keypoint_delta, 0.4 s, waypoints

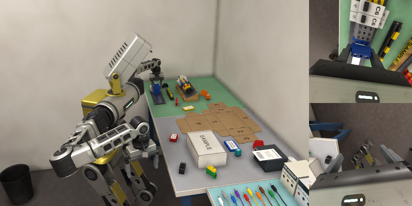R -74 721 865, 0 100 0, -90 0 -45, 110. L -11 822 1968, 0 100 0, 99 0 15, 55. Base. Camera 896, -2 44 90, 100 4 0

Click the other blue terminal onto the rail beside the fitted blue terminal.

R500500500 L499540502490500498510500501 B500500500
